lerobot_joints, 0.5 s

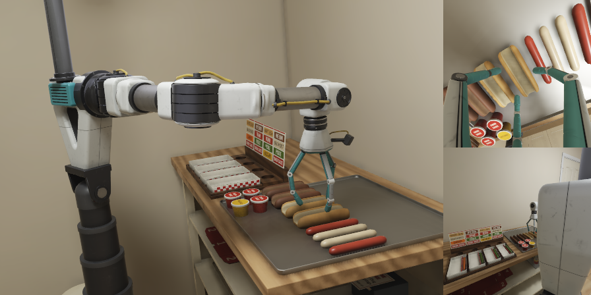R joints 89 102 -94 90 -88 83 -13, 334 -629 61, 1 2 -100, -100 -1 -1, 83, tips 0 -48 199, 41 24 199, -41 24 200. Torso joints 384. Base. Camera -625 -1296 504, 67 71 -23, 71 -70 -10
{"j1.pos": 88.9, "j2.pos": 102.2, "j3.pos": -93.8, "j4.pos": 89.7, "j5.pos": -88.4, "j6.pos": 83.3, "j7.pos": -13.4, "grip.pos": 47, "thumb_x.pos": 0.0, "thumb_y.pos": -48.0, "thumb_z.pos": 199.1, "index_x.pos": 41.5, "index_y.pos": 23.7, "index_z.pos": 199.3, "middle_x.pos": -41.0, "middle_y.pos": 23.7, "middle_z.pos": 199.5, "t1.pos": 384.4, "forward.pos": 0.0, "left.pos": 0.0, "turn_left.pos": 0.0}

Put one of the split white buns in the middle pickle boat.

{"j1.pos": 87.4, "j2.pos": 101.6, "j3.pos": -95.9, "j4.pos": 89.1, "j5.pos": -88.0, "j6.pos": 79.8, "j7.pos": -13.5, "grip.pos": 48, "thumb_x.pos": 0.0, "thumb_y.pos": -48.2, "thumb_z.pos": 199.2, "index_x.pos": 41.8, "index_y.pos": 23.7, "index_z.pos": 199.3, "middle_x.pos": -41.2, "middle_y.pos": 23.9, "middle_z.pos": 199.5, "t1.pos": 384.4, "forward.pos": 0.0, "left.pos": 0.0, "turn_left.pos": 0.0}
